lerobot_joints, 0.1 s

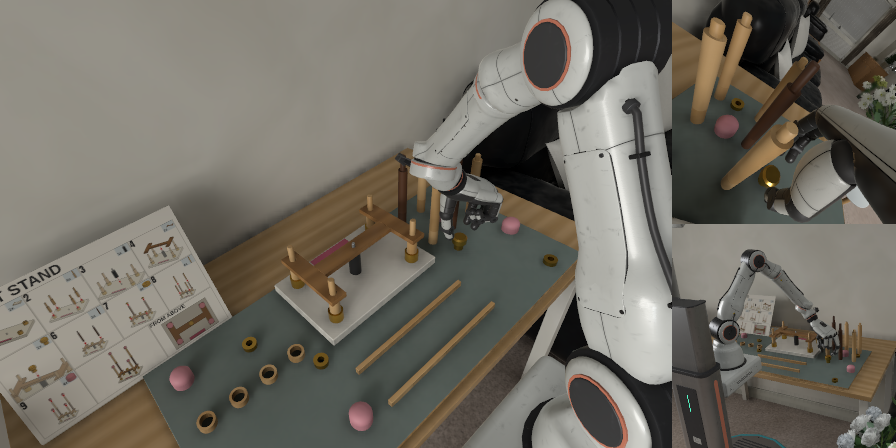R joints 25 28 113 -70 50 104, 511 -341 85, 0 1 -100, -12 -99 -1, 52, tips 22 30 177, 34 103 178, 9 103 178, -14 57 94, -30 56 85. Torso joints 496. Base. Camera 84 351 781, 62 -45 -65, -65 -76 -9
{"j1.pos": 24.9, "j2.pos": 28.0, "j3.pos": 112.6, "j4.pos": -70.1, "j5.pos": 49.6, "j6.pos": 103.5, "grip.pos": 38, "thumb_x.pos": 21.8, "thumb_y.pos": 29.9, "thumb_z.pos": 176.6, "index_x.pos": 34.1, "index_y.pos": 103.2, "index_z.pos": 177.9, "middle_x.pos": 9.2, "middle_y.pos": 102.9, "middle_z.pos": 178.3, "ring_x.pos": -13.8, "ring_y.pos": 57.1, "ring_z.pos": 93.9, "little_x.pos": -30.4, "little_y.pos": 55.6, "little_z.pos": 84.7, "t1.pos": 495.5, "forward.pos": 0.0, "left.pos": 0.0, "turn_left.pos": 0.0}

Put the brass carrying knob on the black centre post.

{"j1.pos": 24.8, "j2.pos": 29.5, "j3.pos": 112.8, "j4.pos": -71.8, "j5.pos": 48.6, "j6.pos": 106.4, "grip.pos": 31, "thumb_x.pos": 20.8, "thumb_y.pos": 34.9, "thumb_z.pos": 176.6, "index_x.pos": 34.0, "index_y.pos": 98.1, "index_z.pos": 177.9, "middle_x.pos": 9.2, "middle_y.pos": 96.9, "middle_z.pos": 178.3, "ring_x.pos": -13.8, "ring_y.pos": 57.2, "ring_z.pos": 93.5, "little_x.pos": -30.1, "little_y.pos": 55.6, "little_z.pos": 84.8, "t1.pos": 495.4, "forward.pos": 0.0, "left.pos": 0.0, "turn_left.pos": 0.0}
